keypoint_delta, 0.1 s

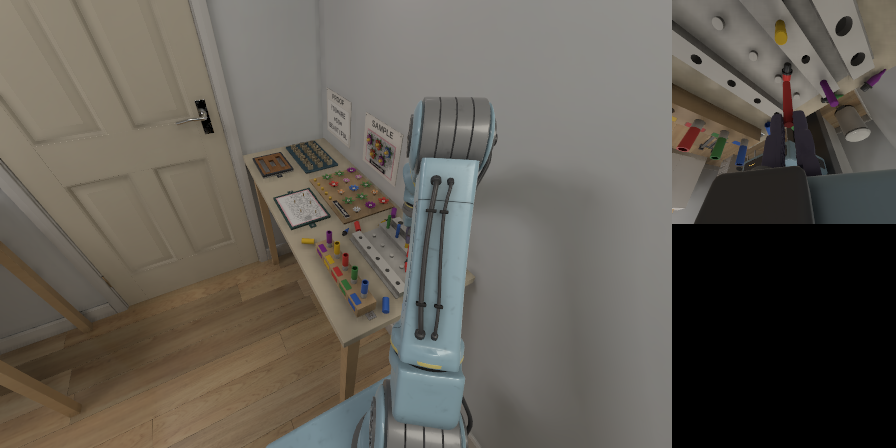R 211 566 574, 0 99 -14, 100 -1 -6, 10. Camera 664, 0 66 75, 100 0 0

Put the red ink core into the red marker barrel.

R456478482504500500495500500
